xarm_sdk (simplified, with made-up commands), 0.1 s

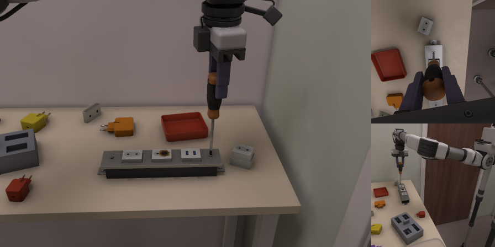R 778 -170 196, 2 -1 -100, -85 -52 -1, 28. Base. Camera 208 -280 474, 81 24 -53, 30 -95 2
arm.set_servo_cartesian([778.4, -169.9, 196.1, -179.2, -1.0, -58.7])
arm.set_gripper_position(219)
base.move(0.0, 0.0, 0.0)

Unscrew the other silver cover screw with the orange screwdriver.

arm.set_servo_cartesian([780.1, -167.7, 192.1, -179.6, -0.7, -27.7])
arm.set_gripper_position(144)
base.move(-0.2, 0.0, 0.0)
